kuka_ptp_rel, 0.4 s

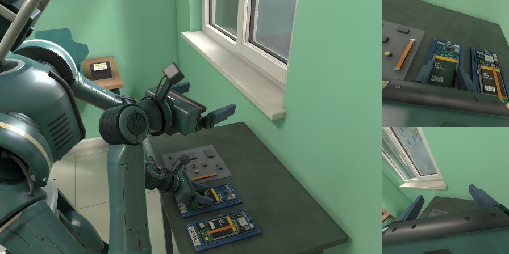R joints 41 35 -13 143 -131 74 32, 436 -111 470, 78 60 -16, 59 -80 -12, 110. L joints 45 24 -93 99 -10 -81 -80, 477 70 27, 80 9 -59, 11 -99 0, 57. Torso joints 449. Base. Camera 299 -669 757, 15 84 -53, 98 -20 -3

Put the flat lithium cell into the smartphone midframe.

L: GRIP(72.2)
